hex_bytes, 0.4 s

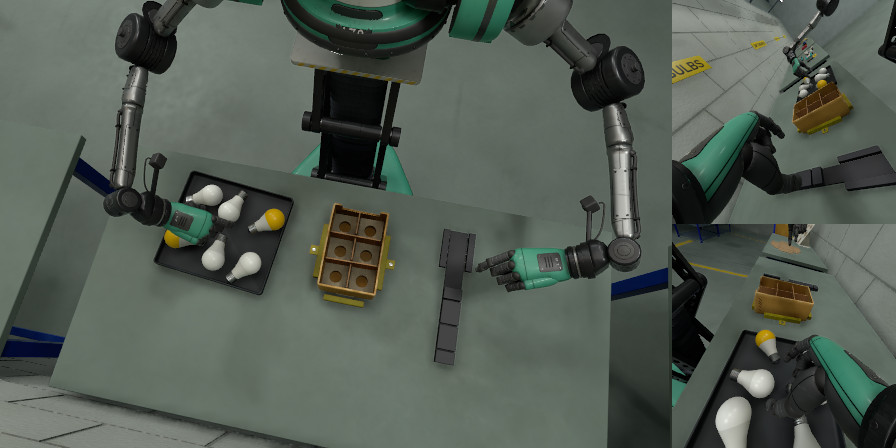R -286 1003 323, 19 92 33, 88 -1 -48, 43, tips 15 7 124, 15 87 126, 6 44 74, -10 40 66, -22 39 60. L 320 909 179, -38 93 -3, 92 38 5, 43, tips 15 -7 124, 15 -86 126, 7 -44 74, -10 -40 66, -21 -39 59. Base. Camera 1941, -1 96 29, 100 1 0

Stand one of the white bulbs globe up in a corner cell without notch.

7F9800979800800800A308038488028097BD80280080A7F380A7FF7F38008008008008008008008008008DB800800800800800800800800800800800800800800800800800800
